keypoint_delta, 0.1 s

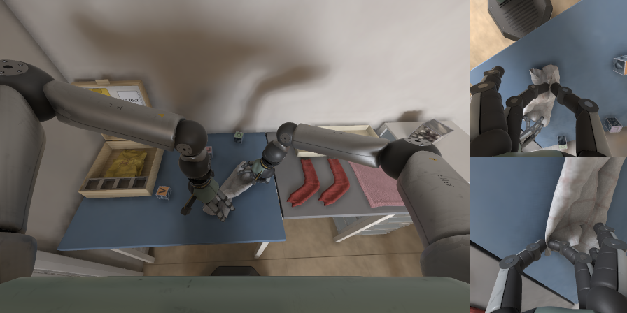R 94 695 410, -20 97 11, -85 -22 48, 0, tips 0 -11 144, 23 78 145, 0 6 144, -23 79 145. L -98 580 250, 0 100 0, -87 0 49, 0, tips 0 12 144, 23 -78 145, 0 -6 145, -23 -89 140. Base. Head 0 52. Camera 1546, 0 79 61, 100 0 0

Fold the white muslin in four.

R496494502517503491500500501t500496501i500517490m500508502r500518489 L499500500501500500501500500t500491497i500500500m500512494r500500500 B500500500 E500500
